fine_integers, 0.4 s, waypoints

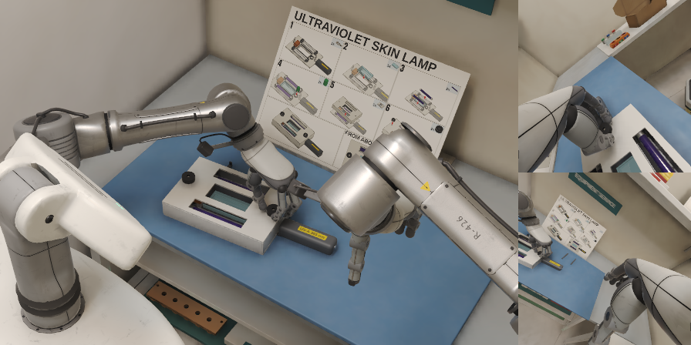R 488 -169 368, 0 0 -100, 100 0 0, 104, tips 9 -10 133, 25 112 135, 7 113 135, -11 113 131. L 691 153 72, 0 -1 -100, -8 100 -1, 22, tips 16 -33 134, 26 -67 134, 5 -75 136, -11 -47 60. Base. Camera -279 -514 1315, 58 42 -70, 60 -80 2
48755,-16924,36762,-22205,-22213,29,10370,876,-998,13307,2490,11226,13492,653,11269,13534,-1139,11309,13134,69113,15306,7211,-1195,31359,-143,2210,1575,-3318,13354,2594,-6747,13442,467,-7548,13602,-1085,-4708,5997,0,0,0

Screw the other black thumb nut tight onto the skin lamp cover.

48717,-16896,36784,-22210,-22218,18,10370,876,-993,13308,2491,11221,13493,655,11266,13535,-1140,11305,13136,68850,15164,7974,-768,31375,-4,3799,1378,-2318,13450,2567,-7766,13543,661,-8096,13512,-1079,-4424,6992,-1,5,7
